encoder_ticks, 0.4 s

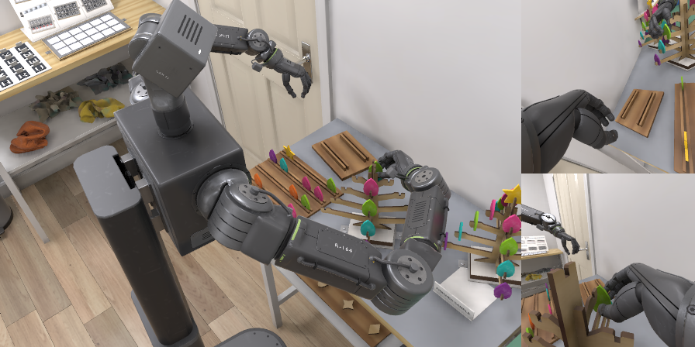R joints 53 42 -68 88 123 -40 -19, 514 -39 174, -34 66 -67, 75 62 23, 14, tips 10 28 104, 18 54 105, 4 54 105, -10 61 102, -23 63 92. L joints 103 74 -125 91 -47 35 136, 517 358 182, -2 -21 -98, -82 57 -11, 14, tips 10 -28 104, 18 -55 105, 3 -54 105, -10 -61 102, -23 -63 92. Torso joints 844. Base. Camera -123 -820 1139, 27 68 -69, 87 -48 -13
2648,2523,1274,3046,3445,1595,1832,14,10,28,104,18,54,105,4,54,105,-10,61,102,-23,63,92,3220,2895,630,3083,1515,2447,3599,14,10,-28,104,18,-55,105,3,-54,105,-10,-61,102,-23,-63,92,844,0,0,2048

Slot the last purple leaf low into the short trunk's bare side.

2662,2531,1305,2994,3471,1531,1799,14,10,27,104,18,54,105,4,55,105,-10,61,102,-23,63,92,3237,2967,611,3168,1463,2423,3642,14,10,-28,104,18,-55,105,3,-54,105,-10,-62,102,-23,-64,92,844,0,0,2048
